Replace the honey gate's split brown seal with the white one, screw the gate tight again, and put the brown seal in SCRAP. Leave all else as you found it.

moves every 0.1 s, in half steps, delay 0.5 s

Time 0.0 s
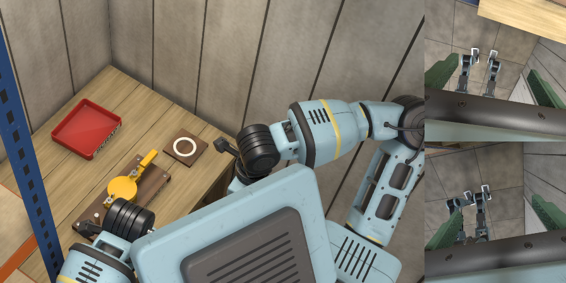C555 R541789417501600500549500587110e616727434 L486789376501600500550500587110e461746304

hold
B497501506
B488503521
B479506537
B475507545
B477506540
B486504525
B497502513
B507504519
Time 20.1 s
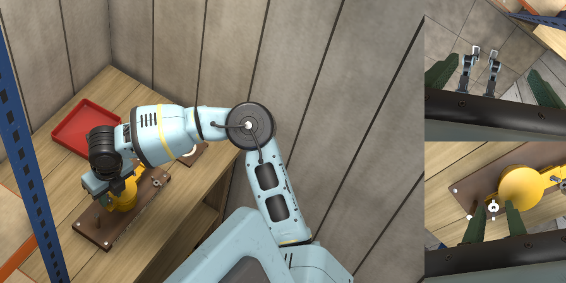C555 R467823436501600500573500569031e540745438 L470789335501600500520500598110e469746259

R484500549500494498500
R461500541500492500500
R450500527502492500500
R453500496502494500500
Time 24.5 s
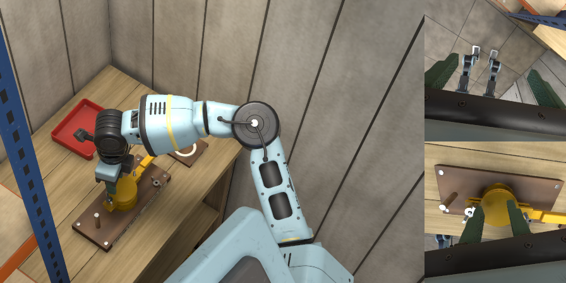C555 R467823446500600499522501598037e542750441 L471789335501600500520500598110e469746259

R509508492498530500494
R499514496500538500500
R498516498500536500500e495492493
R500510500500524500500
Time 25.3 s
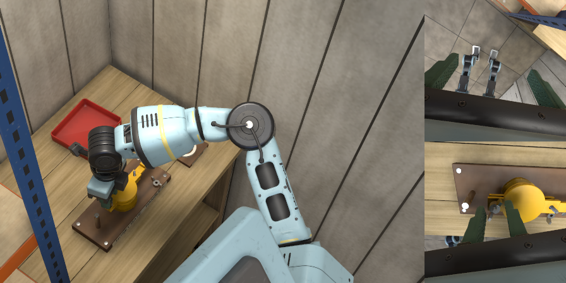C555 R466824435500600500533500594031e540747440 L470789335501600500520500598110e469746259

R500500500
hold
hold
hold
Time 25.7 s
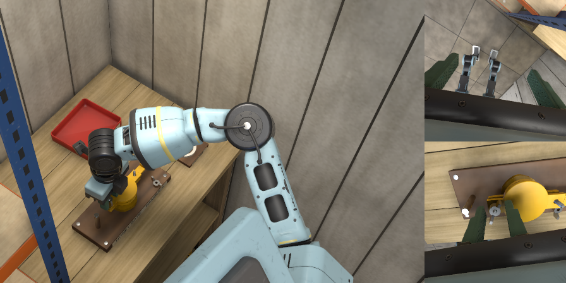C555 R466826435500600500543500590031e540746439 L470789335501600500520500598110e469746259

R500478500
R503460495500498500500
R511466472500492500500
R520490450500484500500
R518532452500480500500
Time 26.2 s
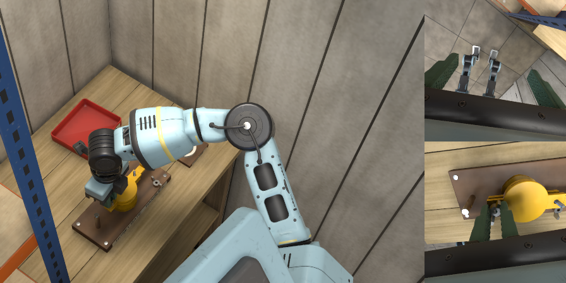C555 R466826435500600500543500590016e540746439 L470789335501600500520500598110e469746259

R512570465500480500500
R506588479500482500500
R504582487500484500500
R503556493500490500500
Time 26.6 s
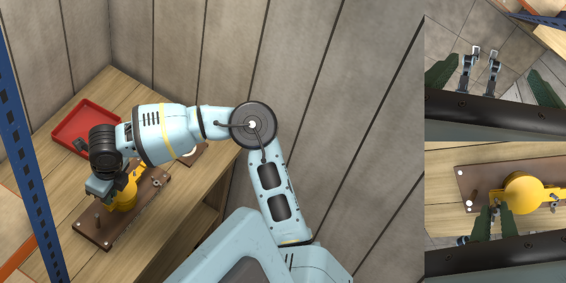C555 R467820433500600500541500591016e542744438 L470789335501600500520500598110e469746259

R502526498
R500508500
hold
hold
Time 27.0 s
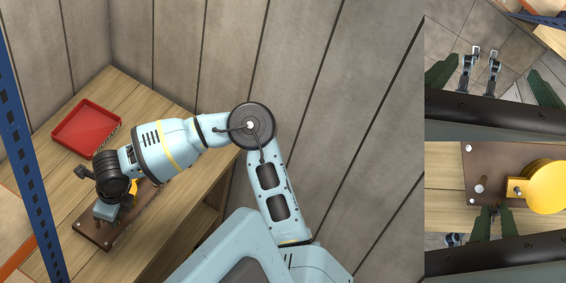C555 R471832425500600500527500596016e540747439 L470789335501600500520500598110e469746259

R500502500500500500512
hold
hold
hold
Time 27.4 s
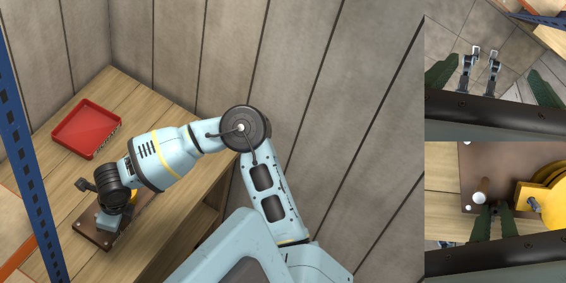C555 R471840424500600500523500597016e538749440 L471789335501600500520500598110e469746259

R500494500
R500468500
R500438500
R500414500
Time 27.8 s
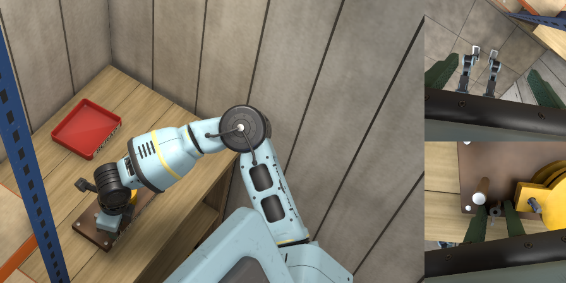C555 R471840424500600500522500597028e538750440 L470789335501600500520500598110e469746259

R502408502498494500540
R503434518500466498540
R505466538502436498540
R505488550500422500540
R503498554500420500528
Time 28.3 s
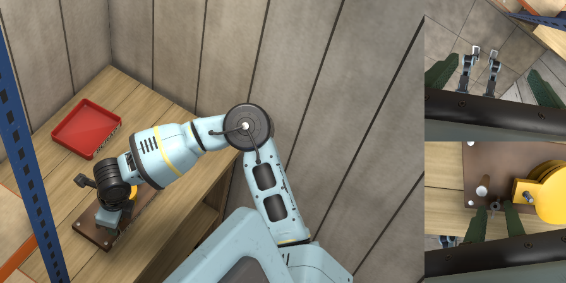C555 R471833424500600500522500597028e540747439 L470789335501600500520500598110e469746259

R505504554502420500500
R505508552502418500500
R505516550502418500500
R504524544500426500500
